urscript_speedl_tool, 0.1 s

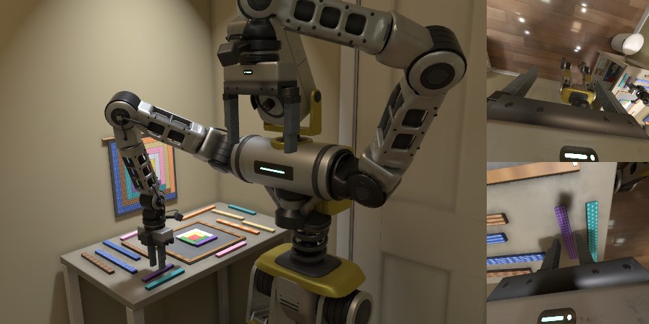R -282 592 1203, 0 100 0, 80 0 -60, 30. L 23 118 659, 0 100 0, -72 0 69, 110. Base. Camera 628, -1 22 97, 100 3 0

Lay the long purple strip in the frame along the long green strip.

speedl(in_tool([-0.009, -0.003, 0.060, 0.00, 0.01, -0.04]), a=5) # right
rq_move(186) # right
speedl(in_tool([0.000, 0.000, 0.000, 0.00, 0.00, 0.00]), a=5) # left
rq_move(0) # left
set_base([0.000, 0.000, 0.00])
